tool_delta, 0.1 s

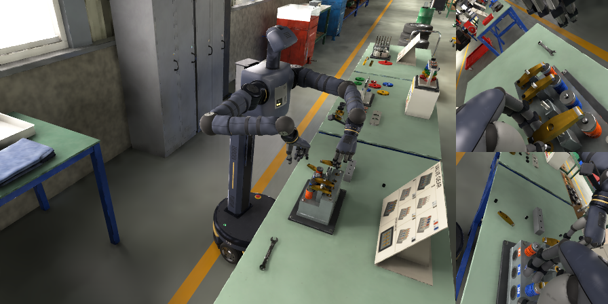R 295 735 1144, 0 100 0, 78 0 63, 26, tips 15 26 125, 24 68 125, 6 67 125, -10 41 66, -21 39 60. L 504 783 1190, -4 100 -2, 48 3 87, 12, tips 15 -32 124, 24 -59 126, 7 -58 125, -10 -43 56, -22 -42 51. Base. Camera 1823, 1 53 85, 100 -3 0

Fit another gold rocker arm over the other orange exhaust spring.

R500500500500500500501t500500500i500500500m500500500r500500500l500500500 L500500507500500499488t502482494i498511496m499508496r500500500l501500501 B500500500
